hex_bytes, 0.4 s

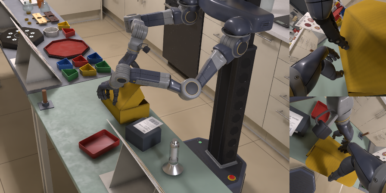R -38 951 1690, 28 95 14, -84 31 -44, 96, tips 15 -11 123, 21 105 124, 4 105 126, -12 106 122, -28 104 102. L -137 1028 1622, -3 100 4, 60 5 -80, 44, tips 14 -17 124, 21 -77 126, 4 -77 125, -13 -77 121, -28 -79 109. Base. Camera 1118, 1 53 85, 100 -2 0

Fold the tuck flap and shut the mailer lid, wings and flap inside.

7FA7EA80A60E7FE7FA5178008F480F7FF70A80E8077207F18017338017FF75B84E80080080080080080087780E80A80C800800800800800800800800800800800800800800800
